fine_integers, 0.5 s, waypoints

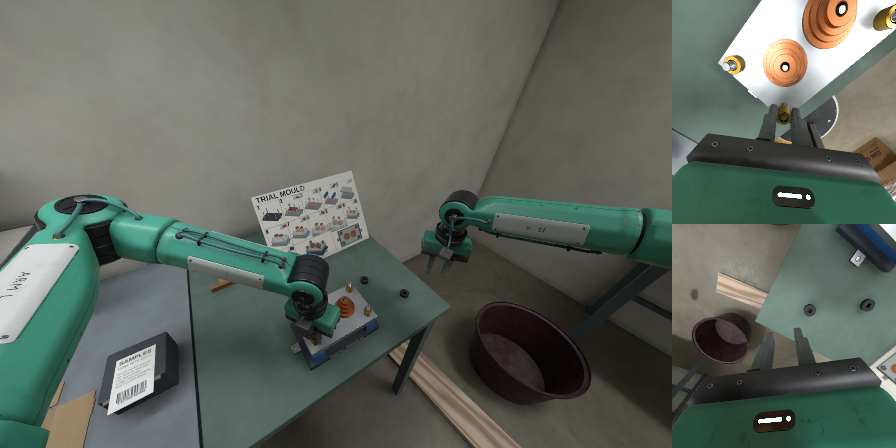R 572 -289 156, 0 -1 -100, 34 94 -1, 29. L 418 45 106, 1 0 -100, -41 -91 0, 20. Base. Camera 143 -2 640, 81 -1 -59, -1 -100 0
57203,-28868,15625,5345,30948,-83,2889,41819,4549,10618,30689,-6616,192,1953,0,0,0

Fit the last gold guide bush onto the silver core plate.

57210,-28831,15618,5345,30943,-104,2889,41867,4466,10326,30694,-6621,182,0,1,3,0
